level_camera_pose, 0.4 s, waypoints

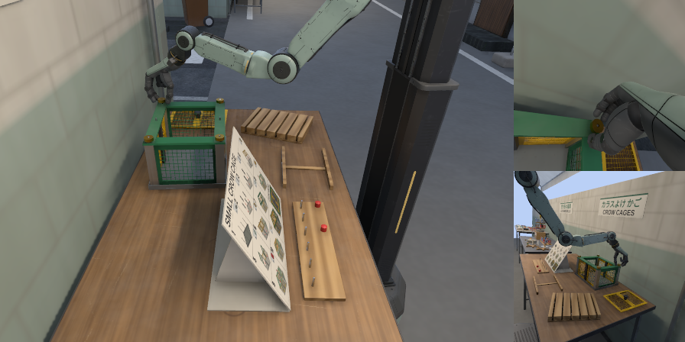R -347 541 1310, -1 100 -1, -93 -1 38, 37, tips 20 28 149, 31 84 150, 8 84 150, -13 48 80. Base. Camera 737, 1 55 84, 100 -3 0
R413635578499600499407499538037t500500500i500500500m500500500r500500500 B500500500

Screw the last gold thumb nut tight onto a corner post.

R407635576494600503410493543037m500501500
